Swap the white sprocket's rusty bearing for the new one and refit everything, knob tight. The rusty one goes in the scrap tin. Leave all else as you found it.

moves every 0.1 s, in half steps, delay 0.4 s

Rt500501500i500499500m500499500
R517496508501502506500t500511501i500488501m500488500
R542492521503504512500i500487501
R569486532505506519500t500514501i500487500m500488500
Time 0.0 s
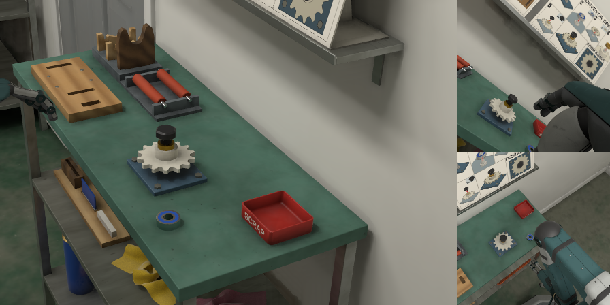C531 R411653528542588522582453531096t515488623i521606624m504606625e423557529

R586482540506508525500t500513500i500488500m500488500
R595478541505510529500t500513500i500488500m500488500
R596478543505512529500t500505500i500495500m500489500
R596478543505512529500t500505500i500496500m500495500
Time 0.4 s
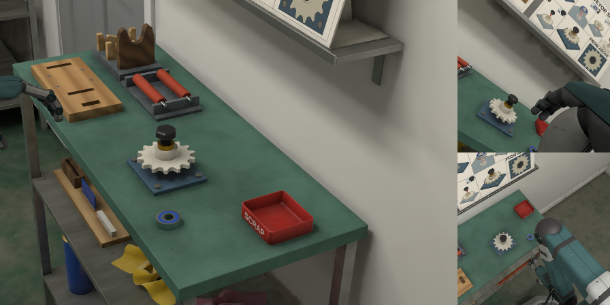C531 R418652532536590523587458528078t515500624i521592625m504594625e425547530

R598478544503512528500t500504500i500497500m500499500
R598478544503512528500t501518498i500488499m500496499
R596478543503514528500t500505500i500496500m500497500
R595480541503514528500t500498500i500502500m500499500
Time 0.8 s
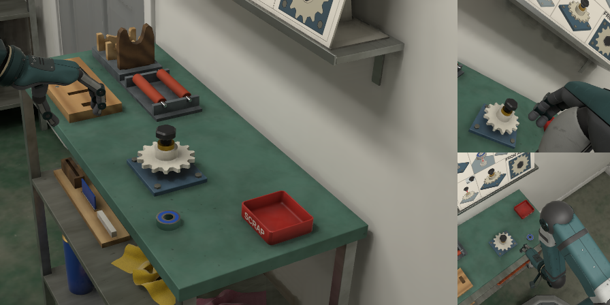C531 R437649541519595524595476519056t515510624i521582625m504581625e424522529

R596480540502514527500
R584482536501512524500i500504500
R566484526500510520500m500501500
R540490514500506513500t500499500
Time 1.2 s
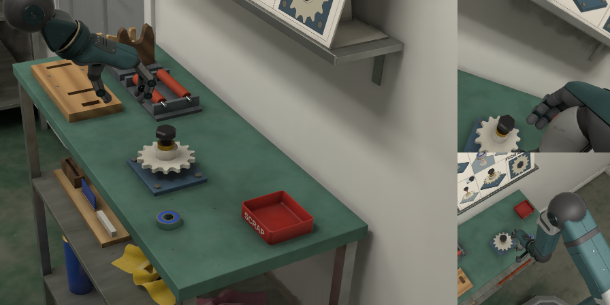C531 R456645550503597526599494510044t515519624i521576625m504579625e421508528

R519494505t500499500
hold
hold
hold
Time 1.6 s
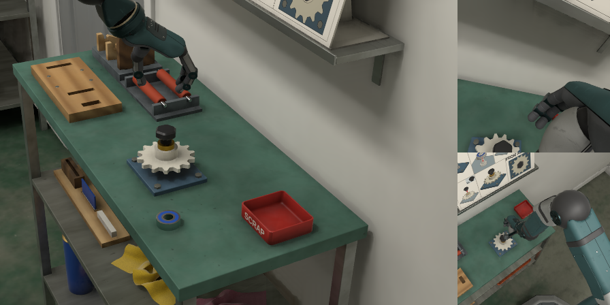C531 R469642556491596526600509502051t515514624i521580625m504580625e420506527

R498506499500500500500
R498520499e500520500
R500538500e500538500
R500550500e500550500
R500548500e500548500
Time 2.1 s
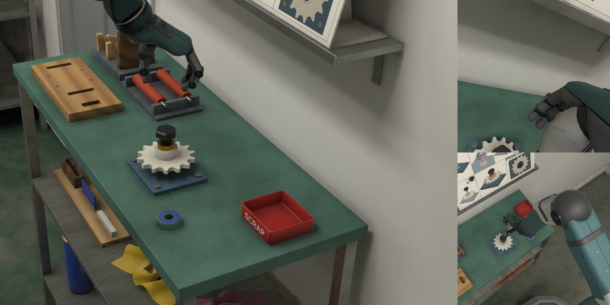C531 R470641556491596526600509502051t515513624i521580625m504580625e420506527

R500540500e498540499
R500522500
hold
hold
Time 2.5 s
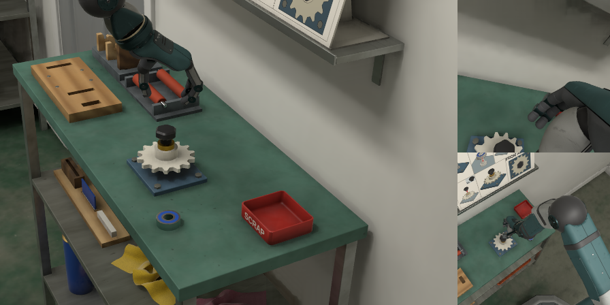C531 R470651556491596526600509502051t515513624i521580625m504580625e420515527

hold
hold
R498526509500498500500
R498552519500496500500
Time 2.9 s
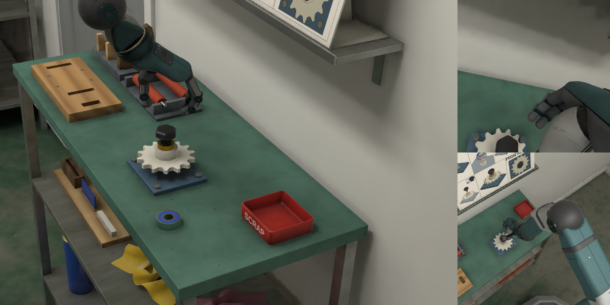C531 R470653556491596526600509502051t515513624i521580625m504580625e420518527

R498562519
R500552513
R499542504
R499536502
R498522499
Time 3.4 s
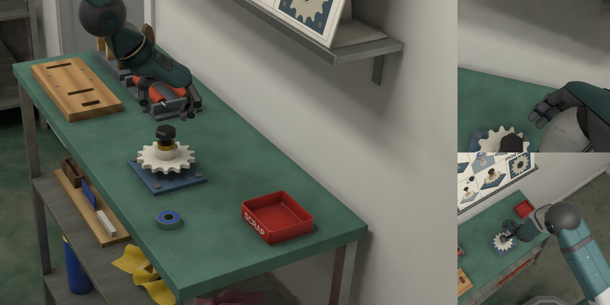C531 R469660559490596526600509504052t515513624i521580625m504580625e422525530

R500508500
hold
Rt500506500i500494500m500494500
Rt500512500i500488500m500488500
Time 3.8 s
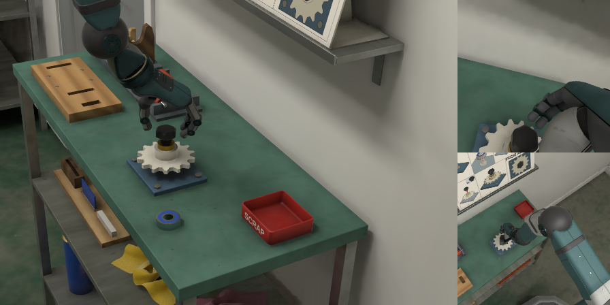C531 R469668560490596526599509504052t515513624i521580625m504580625e423531531

Rt500512500i500488500m500488500
Rt500507500i500496500m500496500
Rt501509498i500494499m500499499
Rt502525492i499484495m500494497
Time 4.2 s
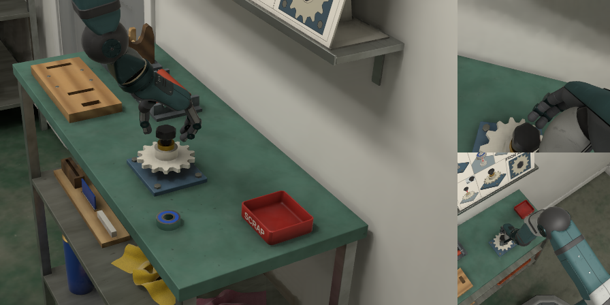C531 R469669560490596527600509504046t515516624i521577625m504577625e423532531

Rt504538484i499475491m500488495
Rt504538484i499475490
Rt504539484i499472490m501486496
hold
Rt504539483
hold
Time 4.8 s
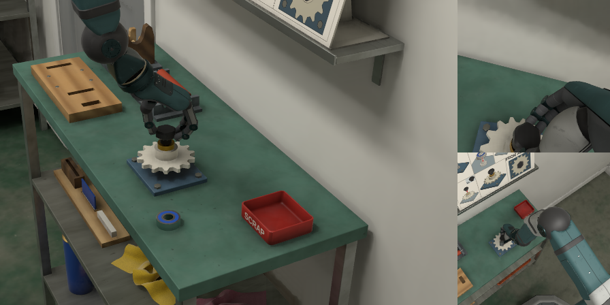C531 R469669560490596527600509504029t515525624i522570625m503569624e423532531

Rt503536485i497476491m500489496
R500498503498496499500t503533488i497478493m500490497
R502498504491488498500t503531489i498479493m500491497
R501498506486478499500t503530490i499480494
R501498506481472498500t502529490m501492497
R501498506481470498500t501528490i499481494
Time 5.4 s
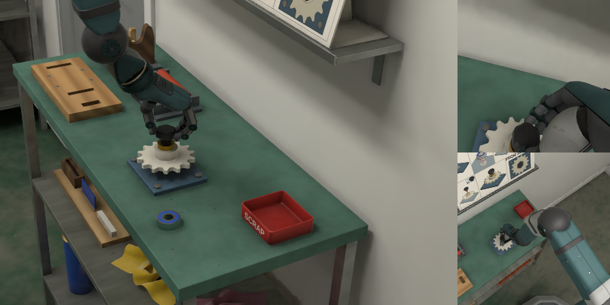C531 R469669559490596526600509504029t515524624i521569625m504568625e423532531

R499498507482470496500t499528491
R499498507484470495500t498531489i500479493
R497500508484470495500t496534487i501477492m501492497
R497500508484470495500
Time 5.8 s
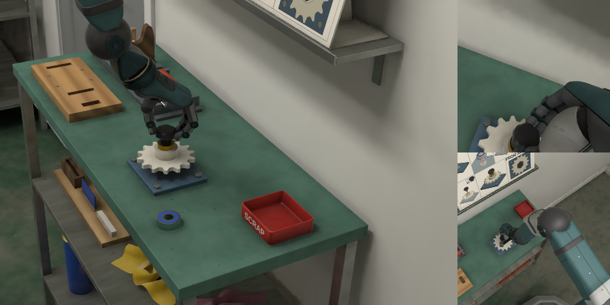C531 R469669560488598515598509518030t519524624i520570625m504568625e423532531

R497500508484470495500t495535486i500476492
R495500506483468492500
R495500506483468492500
R495500506485470490500
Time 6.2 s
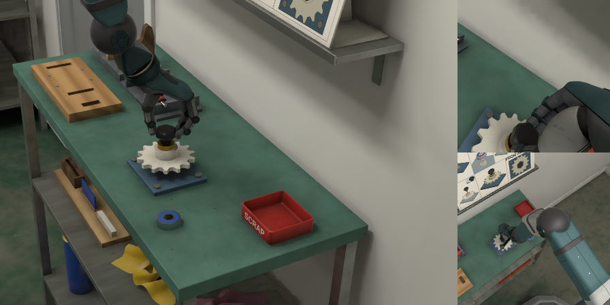C531 R470669560491600501593508536029t521524624i520569625m504567624e422531532

R495502503486470492500t496534486m501491496
R496502502485470490500
R497502500486470489500t500533488i500478493
R496502499486470489500
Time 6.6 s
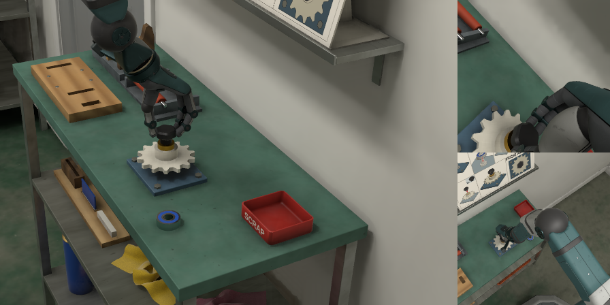C531 R469669560497599489584508554029t518524624i520569625m504568625e421531534

R497502498486470486500t504535487m500489496
R497502498487472487500t505534488
R500500497491482493500t505532489i499480494
R501500496
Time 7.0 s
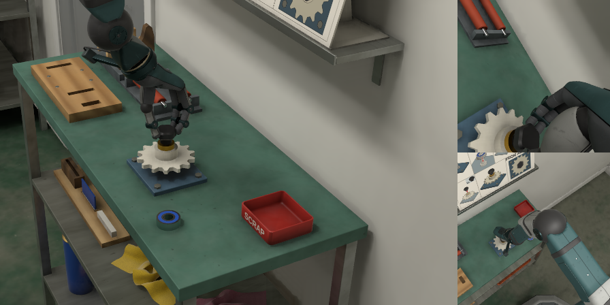C531 R469669561509598480571508570030t511524624i521568625m505569625e421531535

Rt505531490i499482495m500490497
hold
Rt504523494i500486497m500493498
Rt501508499i500495499m500498499
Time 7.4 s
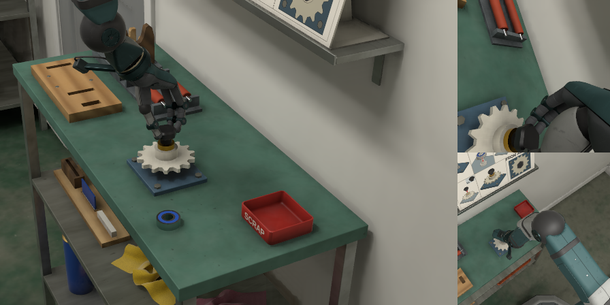C531 R468669561519595476561508579030t511523624i521568625m504569625e420532536

Rt500499500i500501500m500501500
Rt500497500i500503500m500503500
Rt500496499i500505500m501505499
R501500496500500500500t502490499i500511500m501510499
R501500498t503493500i500512500m500507500
Rt503497500i500505500
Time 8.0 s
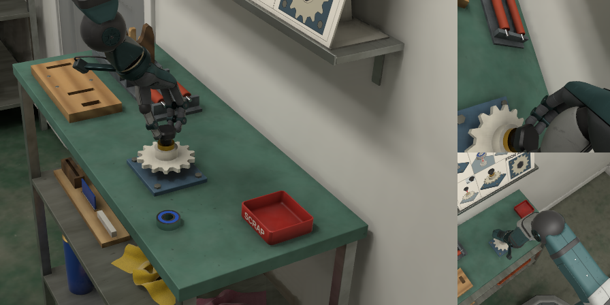C531 R468669561519595475560509579034t511521624i521571625m504571626e420531536

R500498500500502500500t502501501i500499500
R501486498504508501500
R502476497510516503500i500498500
R502476497515524504500m500499500
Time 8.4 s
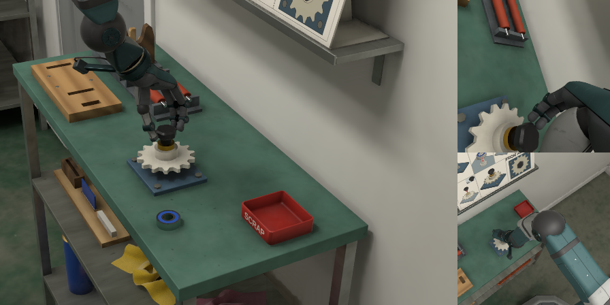C531 R468669560519595475560509579052t514513624i521582625m504579626e420532536

R502484497518528506500
R504490495519532508500
R505492497522532507500
R504492495522532507500
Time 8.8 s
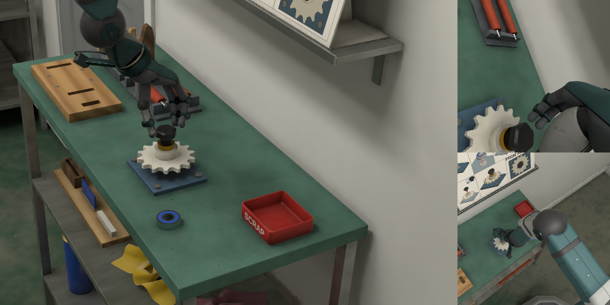C531 R469666560516596478566506575049t515515625i521579625m504579626e420529535

R504492495521530506500
R504492495518526506500
R501494496513520506500
R500496497508512503500
